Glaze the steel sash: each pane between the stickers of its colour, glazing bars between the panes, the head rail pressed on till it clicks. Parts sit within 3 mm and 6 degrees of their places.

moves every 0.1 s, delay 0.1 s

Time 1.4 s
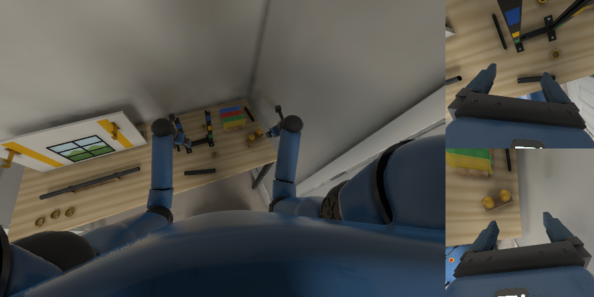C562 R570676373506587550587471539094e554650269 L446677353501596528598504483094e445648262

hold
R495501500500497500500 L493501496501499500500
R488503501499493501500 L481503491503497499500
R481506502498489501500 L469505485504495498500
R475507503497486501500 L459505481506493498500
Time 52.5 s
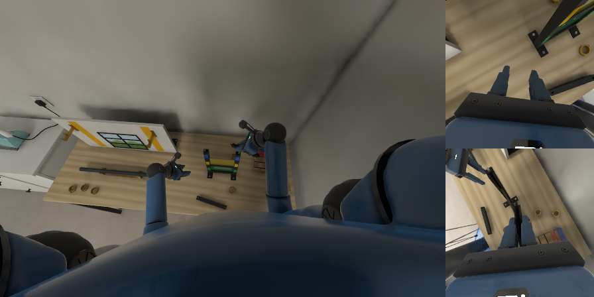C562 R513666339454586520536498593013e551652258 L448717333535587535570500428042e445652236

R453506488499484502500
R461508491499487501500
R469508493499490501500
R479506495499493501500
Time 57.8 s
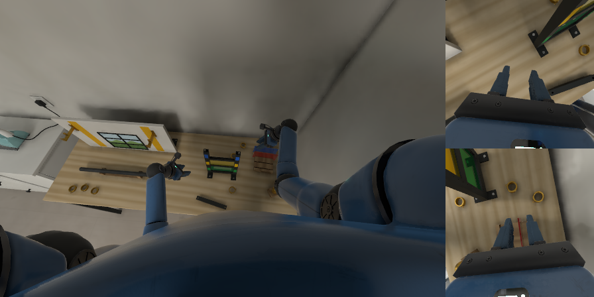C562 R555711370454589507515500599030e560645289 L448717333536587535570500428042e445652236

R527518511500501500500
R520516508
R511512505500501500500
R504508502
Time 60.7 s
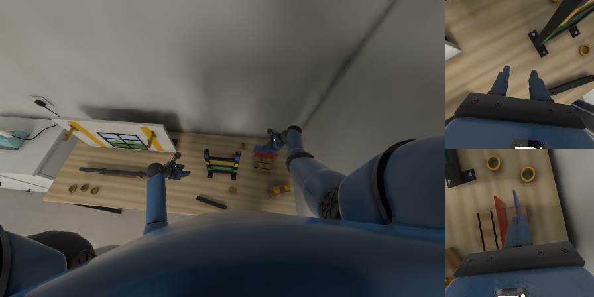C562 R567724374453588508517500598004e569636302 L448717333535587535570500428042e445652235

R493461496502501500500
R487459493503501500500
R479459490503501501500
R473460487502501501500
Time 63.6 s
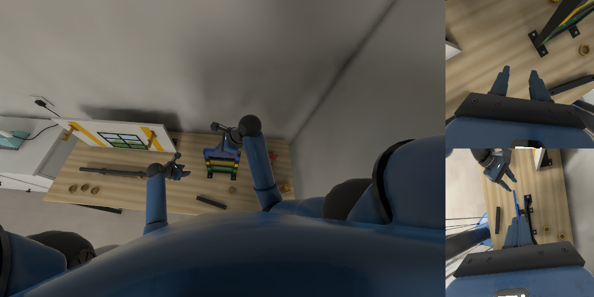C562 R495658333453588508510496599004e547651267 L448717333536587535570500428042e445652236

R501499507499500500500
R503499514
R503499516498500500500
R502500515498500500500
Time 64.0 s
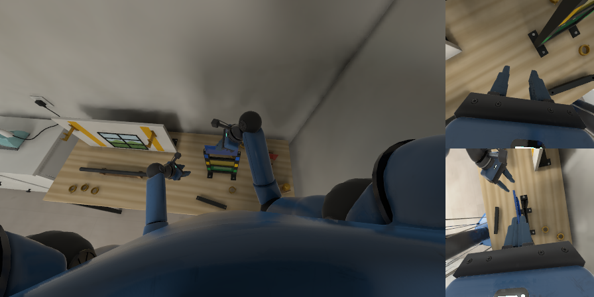C562 R496658338453588506510498600004e546650271 L448717333535587535570500428042e445652236

R502504511499500500500
R501508506
R500509501
R500509499
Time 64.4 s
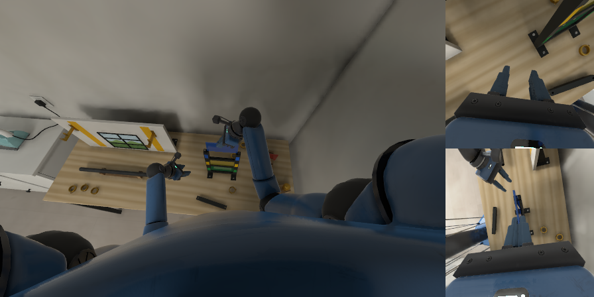C562 R496661341453588505509500600004e545650273 L448717333536587535570500428042e445652235

R500513499
R500520500
R500528500
R501532500
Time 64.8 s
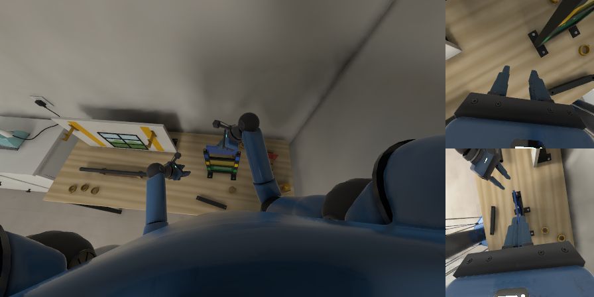C562 R496669342453588505509499600004e546650270 L448717333536587535570500428042e445652236

R501526500
R500517500
R500511500500500500500
R500509500500500500523
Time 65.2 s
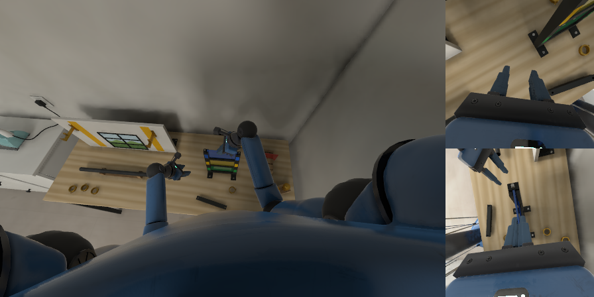C562 R496680342453588505509500600004e548651266 L448717333535587535570500428042e445652236

hold
hold
hold
hold
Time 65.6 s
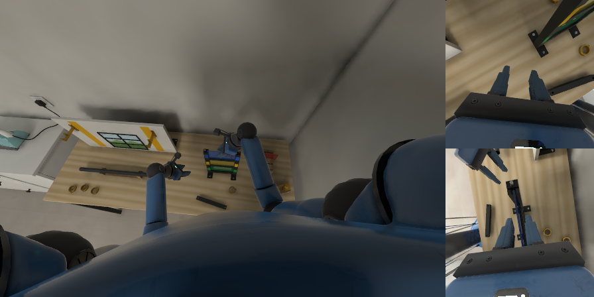C562 R496681342453588505509499600027e548651266 L448717333536587535570500428042e445652236

hold
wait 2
R500486500
R500473497
R495474483500503501500
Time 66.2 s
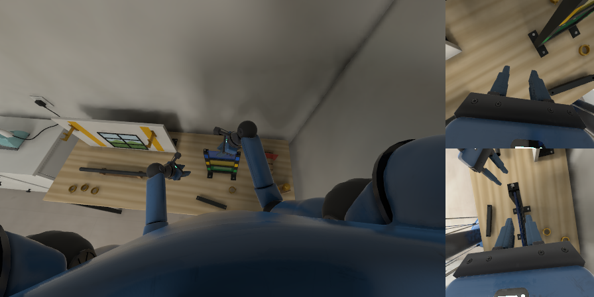C562 R496676341453588505509499600027e548651266 L448717333536587535570500428042e445652236

R490485468500505501500
R488503459501505501500
R487520457501504501522
R488532462500504501500
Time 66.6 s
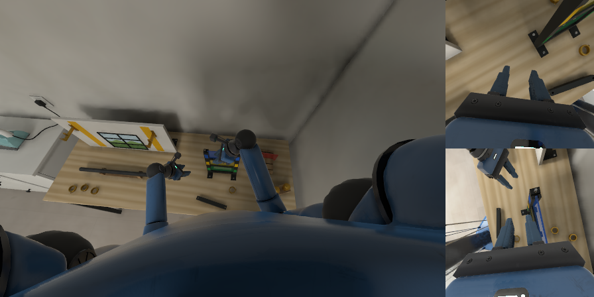C562 R491676325452587510517498599027e553652252 L449717333536587535570500428042e445652236

R489539468499504501500
R490544473499503500500
R490546476500503500500
R490547478500503501500
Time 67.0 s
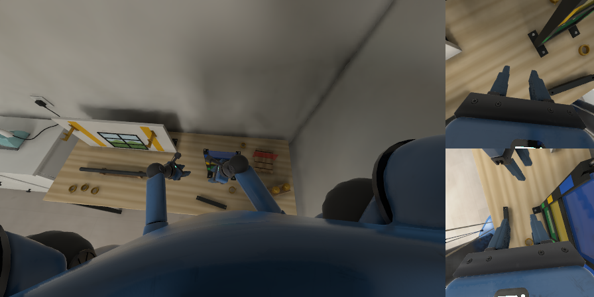C562 R486695312453587512522499598049e561650241 L448717333535587535570500428042e445652236

R491547478500503501500
R491547477500503501500
R491546476500503501500
R491544477500503501500
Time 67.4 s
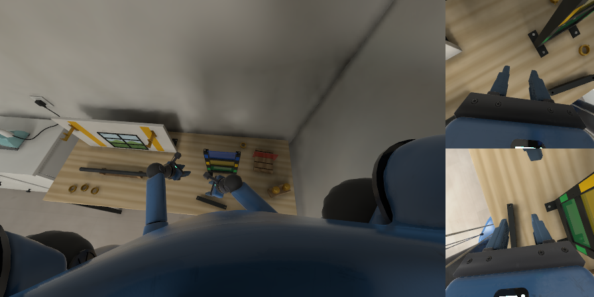C562 R482713303452587514526499597049e566649240 L448717333535587535570500428042e445652236

R492542480500503500500
R494536485499502500500
R496529490499502501500
R498519495
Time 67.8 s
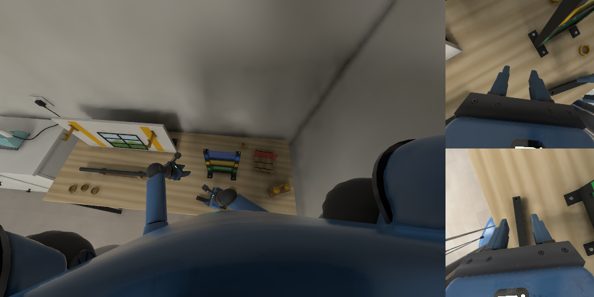C562 R479731295452587515530500595049e568649243 L448717333535587535570500428042e445652236

R500512498500501500500
R500505500
R500501500
hold
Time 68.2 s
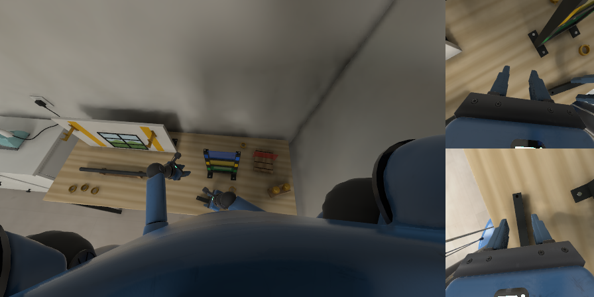C562 R479735294452586516531500595049e566650245 L448717333535587535570500428042e445652236

hold
R500510500
R500520500
R500522500
R501518500
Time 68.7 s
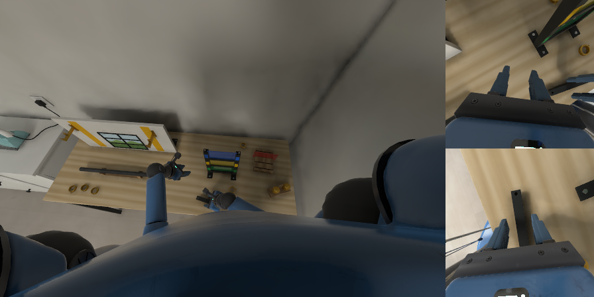C562 R479742294452587516531500595049e563650247 L448717333535587535570500428042e445652236

R501509500
hold
R500500499
hold
